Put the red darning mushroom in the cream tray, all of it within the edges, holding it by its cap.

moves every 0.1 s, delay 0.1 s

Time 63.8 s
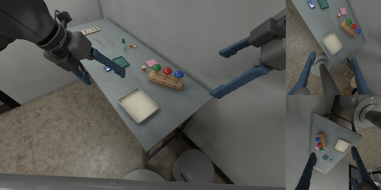C551 R552559317480590539465530412124e638538278 L465573326531590531595470494124e370551298

hold
R500502504501501501500
R500506511502502503500
R499513524503503507500
R498520538504505511500
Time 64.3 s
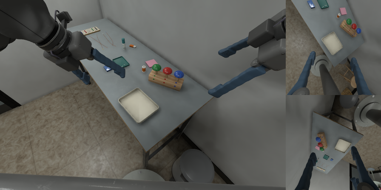C551 R552560319479589540463531412124e638539277 L465573326531590531595469494124e371551298

R498526548505506514500
R498530555505507516500
R497532557505506517500
R496533559504505517462
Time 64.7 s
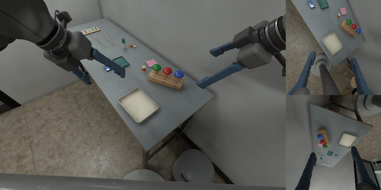C551 R551569335468583545453527416124e640549275 L465572325531590531595469494124e370551298

R496534558502504517500
R496535558501503516500
R495536557500502515500
R494537556499502514500
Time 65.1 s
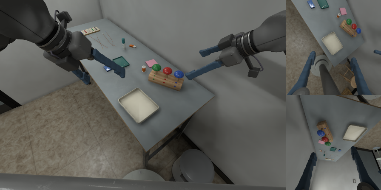C551 R549580354455575548445518419113e640560274 L465573326531590531595469494124e370551298

R493538555498501513500
R492540554498500512500
R490541553498499511500
R488543551497499509500
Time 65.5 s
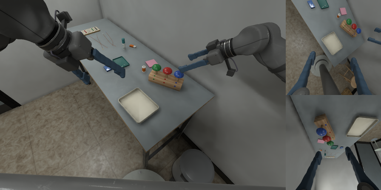C551 R546593372444570545443507418086e634570280 L465573326531590531595470494124e371551298

R486545548497498506500
R484546543498498504500
R484541534499498502500
R486533523
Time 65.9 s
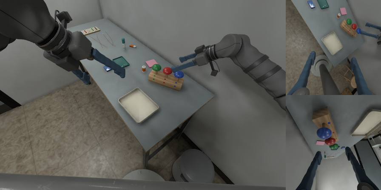C551 R542608388438567541445500417086e624579289 L465573326531590531595470494124e371551298

R490521513
hold
hold
hold
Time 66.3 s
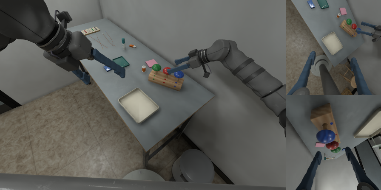C551 R538615392438567541445500416086e619583293 L465573326531590531595470494124e371551298

hold
R497505502
R494510504
R490519508501500501500
R487524510
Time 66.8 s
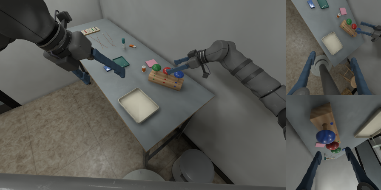C551 R538616393438567541445500416086e618584293 L465573326531590531595469494124e370551298

R487526510
R487524509
R491518507
R493514505500500500460
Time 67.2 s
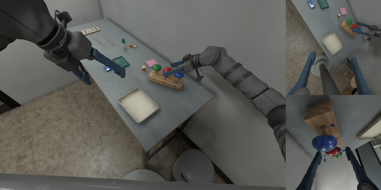C551 R533624396437566541445500416086e613588295 L465573325531590531595470494124e371551298

R496509503500500500460
R497505502500500500460
hold
hold
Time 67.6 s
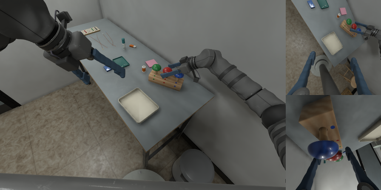C551 R531628397437566541445500416086e610589296 L465573326531590531595470494124e371551298

R500500500500500500464
hold
hold
hold
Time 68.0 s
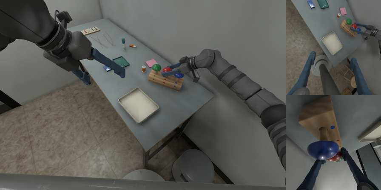C551 R531628397437566541445500416054e610589296 L465573326531590531595469494124e370551298

hold
hold
R500490500
R500479500
R500464500
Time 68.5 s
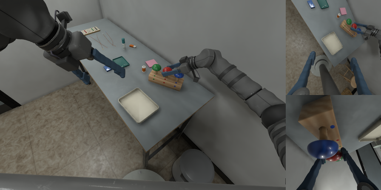C551 R531627397437566541445500416054e610589296 L465573326531590531595469494124e370551298

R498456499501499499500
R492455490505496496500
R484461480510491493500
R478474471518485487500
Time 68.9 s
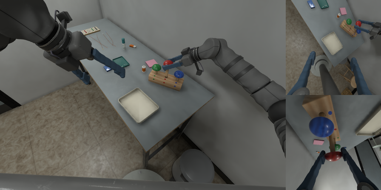C551 R530613396438566542447504415054e613583298 L465573326531590531595469494124e370551298

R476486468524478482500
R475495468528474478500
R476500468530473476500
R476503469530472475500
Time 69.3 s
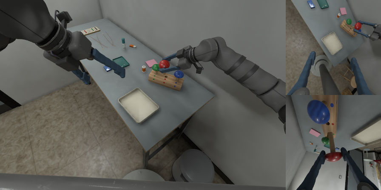C551 R522608385441566546473537411054e617580296 L465573326531590531595469494124e370551298

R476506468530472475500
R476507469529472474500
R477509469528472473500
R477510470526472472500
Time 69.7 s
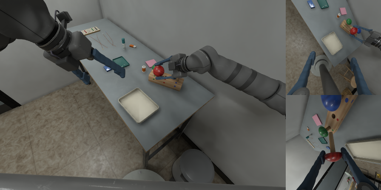C551 R514610375445566551516569429054e619577295 L465573325531590531595469494124e370551298

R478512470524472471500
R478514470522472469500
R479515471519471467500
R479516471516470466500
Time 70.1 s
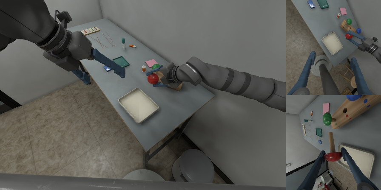C551 R507614365451568554559572462054e618573298 L465573326531590531595470494124e371551298

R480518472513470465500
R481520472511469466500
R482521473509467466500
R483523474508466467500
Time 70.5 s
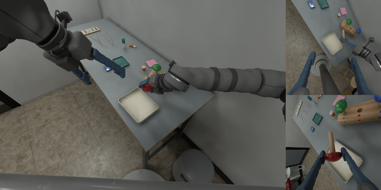C551 R500620355461577550589545500054e609564308 L465573326531590531595470494124e371551298

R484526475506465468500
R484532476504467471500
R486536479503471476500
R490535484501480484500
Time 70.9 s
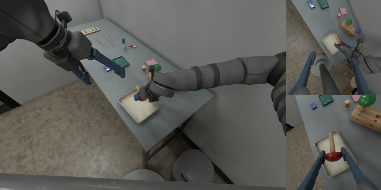C551 R495630347472586543592510539054e596554316 L465573326531590531595470494124e371551298

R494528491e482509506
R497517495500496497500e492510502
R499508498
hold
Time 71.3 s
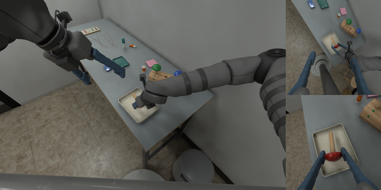C551 R493639343476588541586500551054e588555319 L465573326531590531595470494124e371551298

hold
hold
hold
R500507500
R500513500
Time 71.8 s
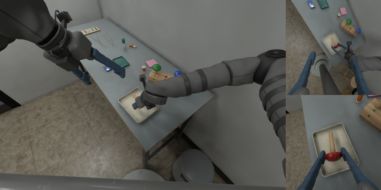C551 R493639343475588541586500551054e588556319 L465573326531590531595469494124e370551298

R500518500
R500518500
R500516500
R500512500
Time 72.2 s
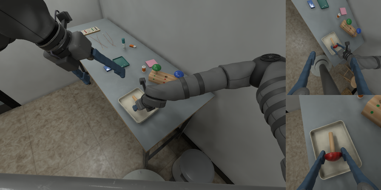C551 R493645343476588541586500551054e588559319 L465573326531590531595469494124e370551298

R500507500
hold
hold
R500500500
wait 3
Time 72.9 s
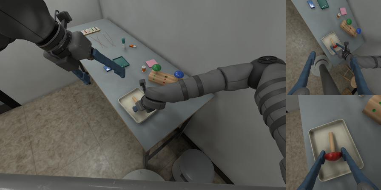C551 R492646343475588541586500551054e587561319 L465573326531590531595469494124e370551298

R500500500500500500529
hold
hold
hold
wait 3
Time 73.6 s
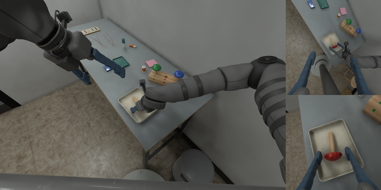C551 R492646343475588541586500551083e587561319 L465573326531590531595469494124e370551298

R501495499
R501488499
R501473498
R501457497
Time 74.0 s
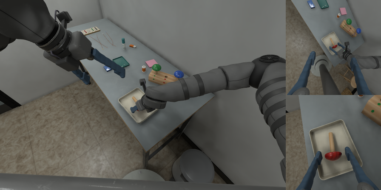C551 R493644343475588541586500551083e588560319 L465573326531590531595469494124e370551298

R501444496
R502437497500500499500
R502436497
R502438497e506460495
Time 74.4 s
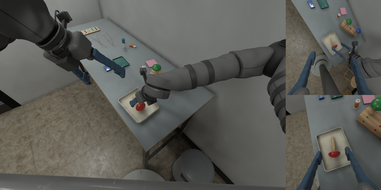C551 R493626342476588541586500551083e590548319 L465573326531590531595469494124e370551298

R501448497
R500462498
R500478499
hold
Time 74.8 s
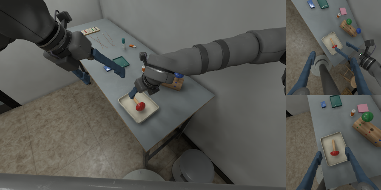C551 R494609341476588541586500551083e591536318 L465573326531590531595469494124e370551298

hold
hold
hold
hold
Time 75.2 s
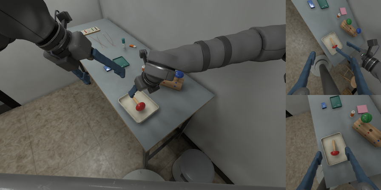C551 R494608341476588541586500551083e591535317 L465573326531590531595469494124e370551298

hold
hold
hold
hold
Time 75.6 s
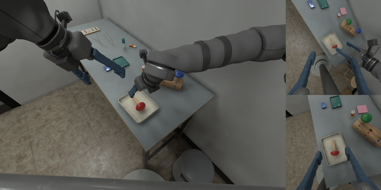C551 R494608341476588541586500551083e591535317 L465573326531590531595469494124e370551298

hold
hold
hold
hold
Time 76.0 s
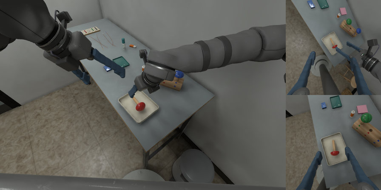C551 R494608341476588541586500551083e591535317 L465573326531590531595469494124e370551298

done
